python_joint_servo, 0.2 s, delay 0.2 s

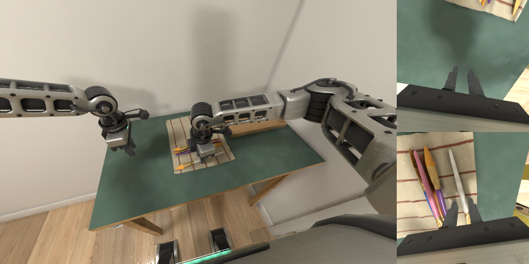R joints 77 30 -98 107 -105 80 -20, 380 -82 27, 0 0 -100, -99 -16 0, 24. L joints 105 35 -124 102 -82 63 -25, 437 164 72, 0 0 -100, -100 -6 0, 24. Torso joints 403. Base. Head -12 48. Camera 117 -16 474, 65 -14 -74, -21 -98 0
right.servo_j([1.338, 0.532, -1.710, 1.875, -1.839, 1.390, -0.353])
right.gripper.move(0.024)
left.servo_j([1.832, 0.614, -2.173, 1.783, -1.438, 1.096, -0.437])
left.gripper.move(0.024)
torso.move(0.403)
base.move(0.000, 0.000, 0.000)
head.move(-0.209, 0.839)

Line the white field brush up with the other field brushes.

right.servo_j([1.319, 0.528, -1.721, 1.862, -1.860, 1.373, -0.351])
